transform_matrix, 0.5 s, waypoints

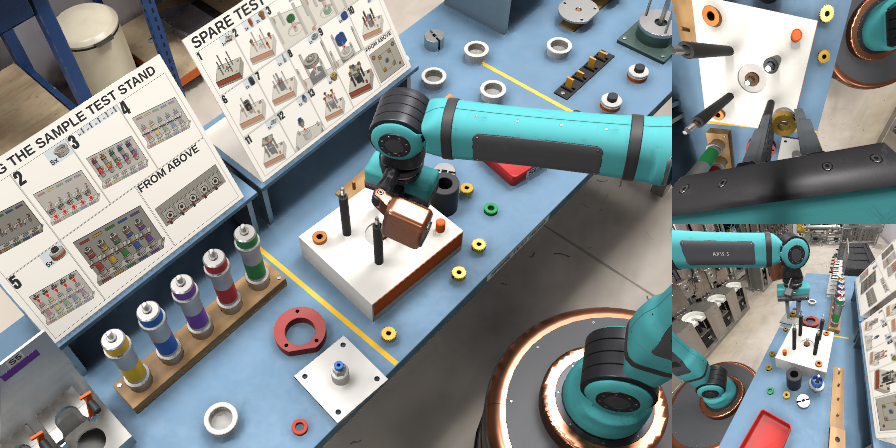R 490 98 200, 1 -1 -100, -100 -7 -1, 27. Camera 135 782 1216, 35 -49 -80, -86 -50 -7
matrix: 0.071 -0.997 0.010 0.490 -0.997 -0.071 -0.005 0.098 0.006 -0.010 -1.000 0.200; gripper: 0.027

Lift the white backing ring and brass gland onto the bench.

matrix: 0.760 -0.650 -0.002 0.418 -0.650 -0.760 0.000 0.134 -0.002 0.002 -1.000 0.127; gripper: 0.000
